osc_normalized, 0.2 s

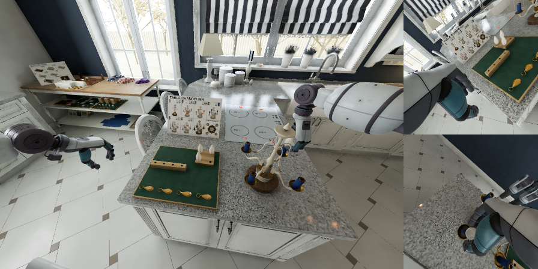R 736 -318 223, 41 9 -91, -89 -18 -42, 42, tips 22 27 153, 30 89 154, 6 90 154. L 427 559 198, 0 0 -100, -97 26 1, 40, tips 22 -28 153, 30 -89 155, 6 -88 155. Base. Head 13 40. Camera 129 19 696, 75 17 -64, 22 -98 0

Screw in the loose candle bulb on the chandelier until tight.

[-0.001, 0.003, 0.000, 0.003, -0.005, 0.150, 0.30, 0.000, 0.000, 0.000, 0.000, 0.000, 0.000, 0.000, 0.000, 0.000, 0.000, 0.000, 0.000, 0.000, 0.000, 0.000, 0.32, 0.000, 0.000, 0.000, 0.000, 0.000, 0.000, 0.000, 0.000, 0.000, 0.000, 0.000, 0.000, 0.000, 0.000]
